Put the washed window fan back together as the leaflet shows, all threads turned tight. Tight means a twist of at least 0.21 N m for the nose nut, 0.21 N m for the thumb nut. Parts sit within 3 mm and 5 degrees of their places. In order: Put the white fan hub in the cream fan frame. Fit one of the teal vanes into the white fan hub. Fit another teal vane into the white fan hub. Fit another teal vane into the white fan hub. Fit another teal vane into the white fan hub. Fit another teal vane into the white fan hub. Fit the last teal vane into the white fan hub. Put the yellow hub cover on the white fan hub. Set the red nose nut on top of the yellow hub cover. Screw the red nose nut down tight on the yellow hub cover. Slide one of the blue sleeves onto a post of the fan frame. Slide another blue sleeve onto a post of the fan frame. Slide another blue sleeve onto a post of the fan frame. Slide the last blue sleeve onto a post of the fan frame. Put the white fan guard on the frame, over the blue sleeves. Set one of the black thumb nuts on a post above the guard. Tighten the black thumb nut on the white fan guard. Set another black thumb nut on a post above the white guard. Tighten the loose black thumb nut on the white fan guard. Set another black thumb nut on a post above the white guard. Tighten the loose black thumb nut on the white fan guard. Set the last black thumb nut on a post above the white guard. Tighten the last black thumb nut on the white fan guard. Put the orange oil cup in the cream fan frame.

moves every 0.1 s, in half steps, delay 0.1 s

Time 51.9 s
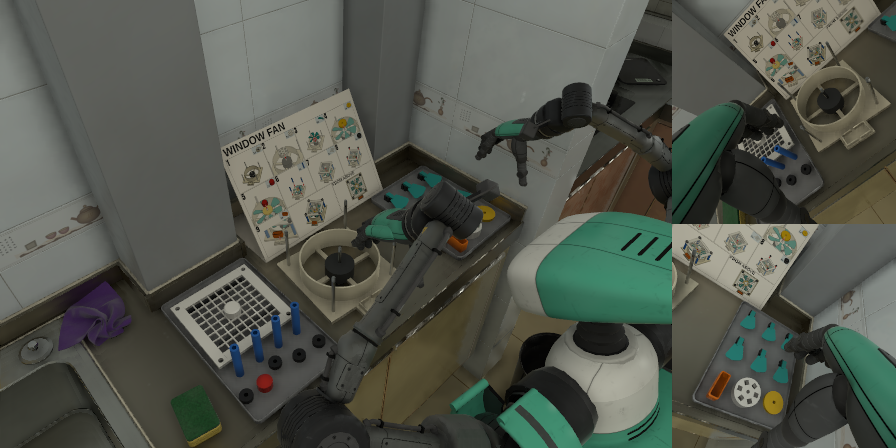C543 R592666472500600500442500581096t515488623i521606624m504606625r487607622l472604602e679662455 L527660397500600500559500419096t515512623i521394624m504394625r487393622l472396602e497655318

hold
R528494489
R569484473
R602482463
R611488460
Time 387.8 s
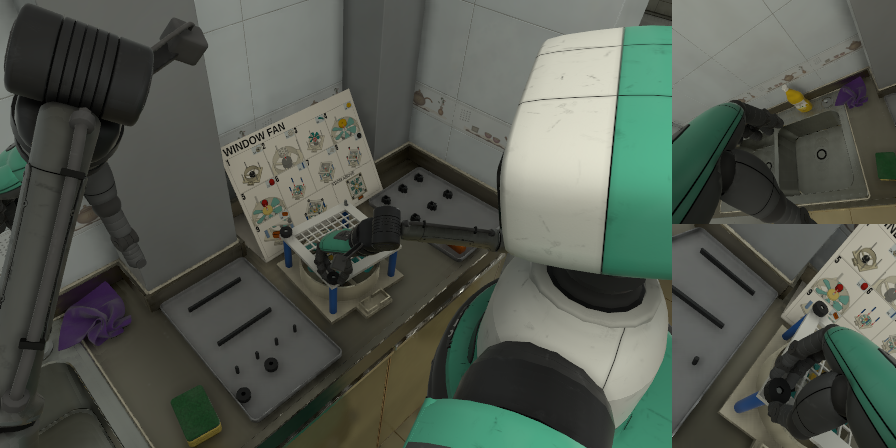C543 R500703425499600499434500576018t513529624i525562626m505563625r490541556l478542551e603662402 L443583334500600501587500451096t515512623i521394624m504394625r487393622l472396602e455591259

R501496502501532498500
R501496502
R501496502500502500500
hold
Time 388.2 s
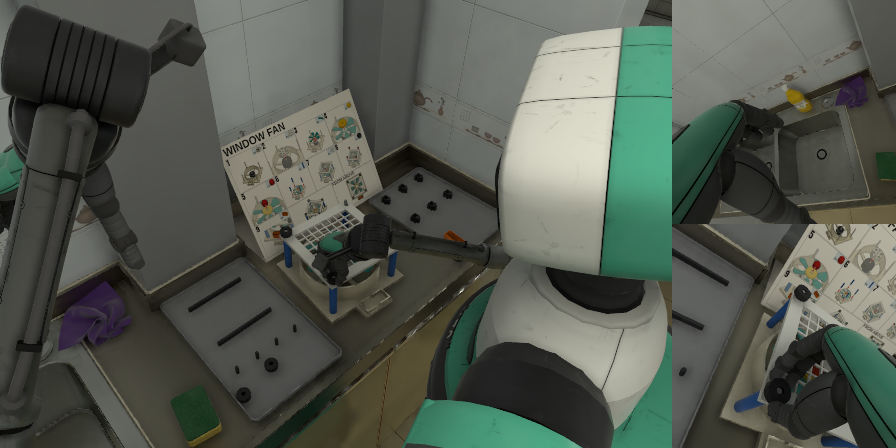C543 R500703425500600500446500584018t512529624i525562626m505563625r490543556l478542551e600665399 L443583334500600501587500451096t515512623i521394624m504394625r487393622l472396602e455591259

R501496502500504500500t510532487i496482493
R501496502500514500500
R501496504500524500500
R501498504500530500500
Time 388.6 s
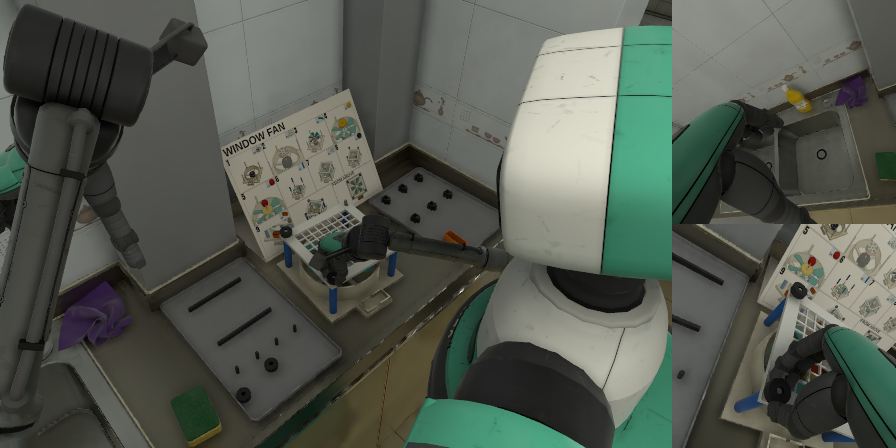C543 R500703425499600500454500589018t513529624i525562626m505563625r490543556l478542551e598666397 L443583334500600501587500451096t515512623i521394624m504394625r487393622l472396602e455591259

R501498504500532500500
R503498503500532500500
R503498503499532498500t511532486
R503498503499532498500
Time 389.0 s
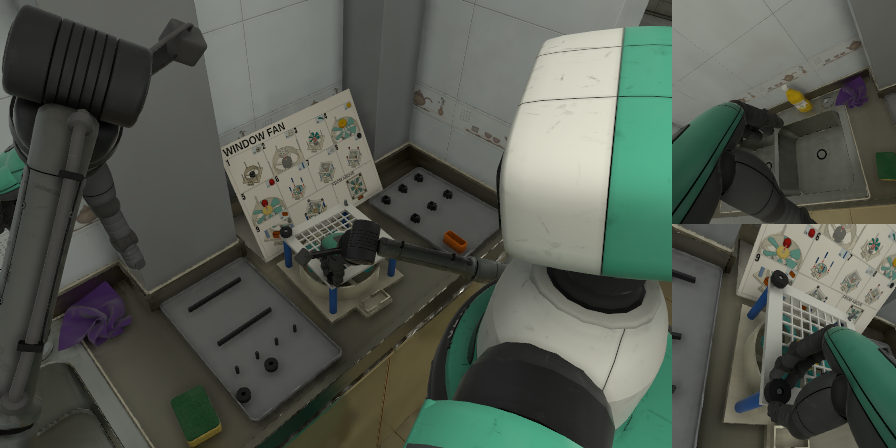C543 R500703425499600500475500597018t513529624i525561625m505563625r490543556l478542551e592669392 L443583334500600501587500451096t515512623i521394624m504394625r487393622l472396602e455591259

R503498503499530498500e471506488
R503498503500530500500
R503498503500530500500
Rt513533486
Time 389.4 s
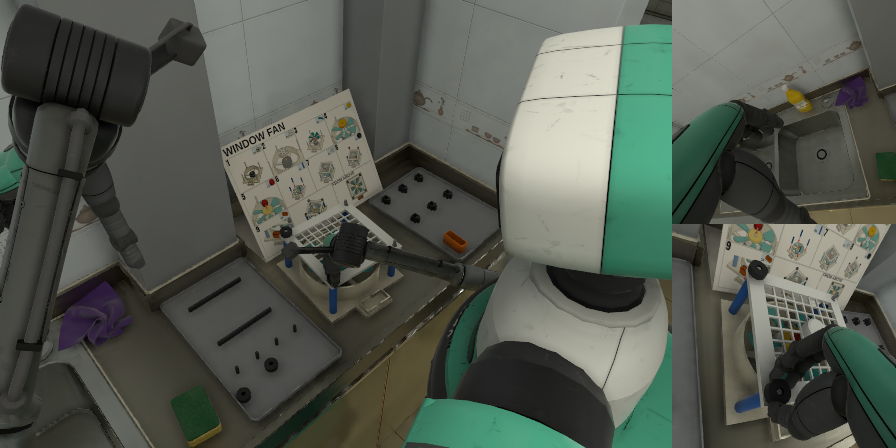C543 R500703425499600500496500600018t512529624i525561625m505563625r490543556l478542551e586671389 L443583334500600501587500451096t515512623i521394624m504394625r487393622l472396602e455591259

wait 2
Rt510524492i497488496m500489495
Rt503507499i499496499m500497499
Rt500499500i500501500m500501500
R503500503499502498500t500499500i500502500m500501500
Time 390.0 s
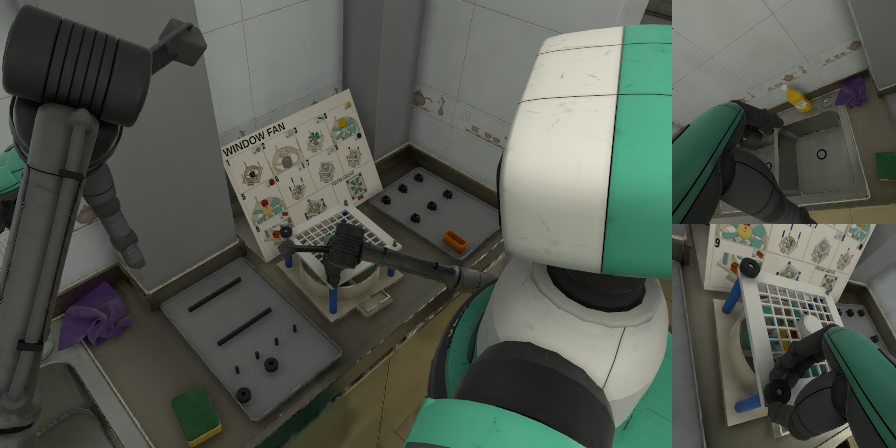C543 R500703425499600500498500600019t511527624i525561626m505563625r490543556l478542551e586671388 L443583334500600501587500451096t515512623i521394624m504394625r487393622l472396602e455591259

R502500501t501499500i500502500m500502500
Rt501499500i500502500m500503500
Rt501496499i500507499m500507500r500499502l500499501
Rt502496499i499507499r500498504l500498504
